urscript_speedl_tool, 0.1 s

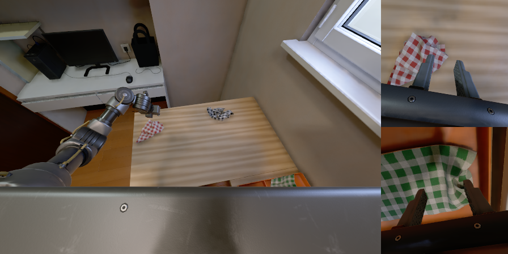R 591 787 -68, 1 100 0, 19 0 -98, 60. L -230 650 505, 2 91 40, 100 1 -6, 33. Base. Head 0 58. Camera 844, 0 85 53, 100 0 0

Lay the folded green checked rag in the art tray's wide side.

speedl(in_tool([0.000, 0.000, 0.000, 0.00, 0.00, 0.00]), a=5) # right
rq_move(116) # right
speedl(in_tool([0.000, 0.000, 0.000, 0.00, 0.00, 0.00]), a=5) # left
rq_move(178) # left
set_base([0.000, 0.000, 0.00])
set_head([0.00, 0.00])
